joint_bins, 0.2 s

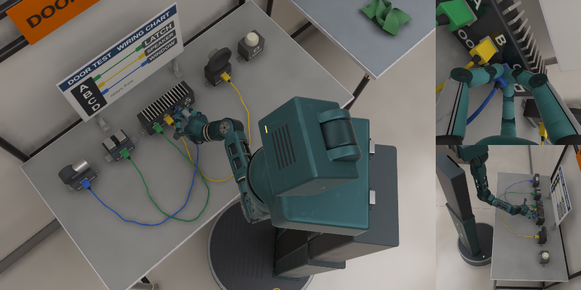R joints 67 -1 90 51 -72 6, 382 -361 66, 67 -63 -39, -45 -76 46, 9, tips 0 -17 151, -1 -1 149, -17 10 151. Torso joints 811. Base. Camera 168 225 1445, 5 -33 -94, -99 -11 -1

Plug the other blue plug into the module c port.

127 130 125 128 129 128 16 128 122 132 136 133 137 122 131 135 128 128 128 128
